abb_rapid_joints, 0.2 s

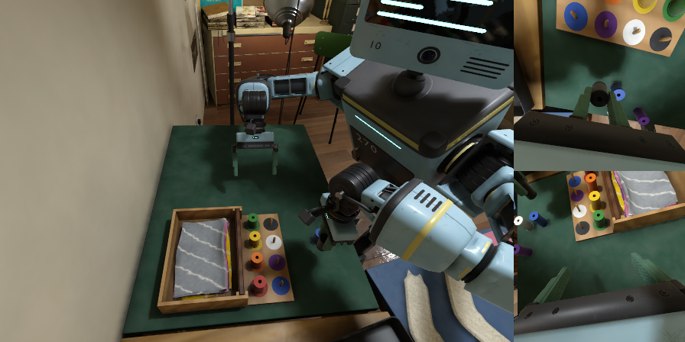R joints 95 49 -56 120 83 -75 -4, 491 -128 101, 20 53 -83, 93 -36 0, 110. L joints 136 41 -100 121 98 -84 57, 433 156 92, 0 0 -100, -37 -93 0, 29. Torso joints 318. Base. Camera 760 344 643, -36 -61 -70, -89 45 6
T_ROB_R: MoveAbsJ [95.3,49.0,-56.0,120.3,83.2,-75.3,-4.4], vmax, fine, tool0;
T_ROB_R: g_MoveTo 109.9;
T_ROB_L: MoveAbsJ [136.1,41.4,-99.7,121.0,97.9,-84.2,56.6], vmax, fine, tool0;
T_ROB_L: g_MoveTo 28.9;
Set_torso [317.7];
Set_base [0.0,0.0,0.0];

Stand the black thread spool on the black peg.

T_ROB_R: MoveAbsJ [95.4,49.0,-55.9,120.4,83.2,-75.3,-4.3], vmax, fine, tool0;
T_ROB_L: MoveAbsJ [135.8,35.3,-98.2,115.6,99.0,-84.8,57.4], vmax, fine, tool0;
T_ROB_L: g_MoveTo 0.0;
Set_base [0.1,-0.2,0.0];
